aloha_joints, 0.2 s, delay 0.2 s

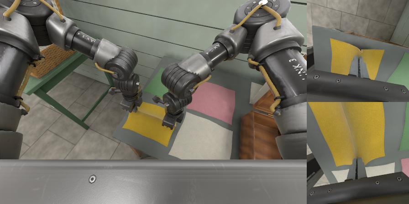R joints 100 5 -113 132 -67 -7 148, 336 -77 58, 0 0 -100, 91 -41 0, 2. L joints 104 9 -121 119 -59 0 -99, 413 96 57, -1 0 -100, 91 -41 -1, 2. Torso joints 701. Base. Head 0 57. Camera 120 0 583, 54 0 -84, 0 -100 0
[1.817, 0.164, -2.103, 2.078, -1.024, -0.006, -1.720, 0.02, 1.737, 0.079, -1.973, 2.296, -1.165, -0.128, 2.584, 0.02, 0.701, 0.000, 0.000, 0.000, 0.001, 0.999]

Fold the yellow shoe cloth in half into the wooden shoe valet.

[1.908, 0.173, -2.078, 2.115, -1.023, 0.074, -1.691, 0.03, 1.818, 0.096, -1.911, 2.336, -1.169, -0.032, 2.616, 0.02, 0.702, 0.000, 0.000, -0.001, 0.001, 0.998]
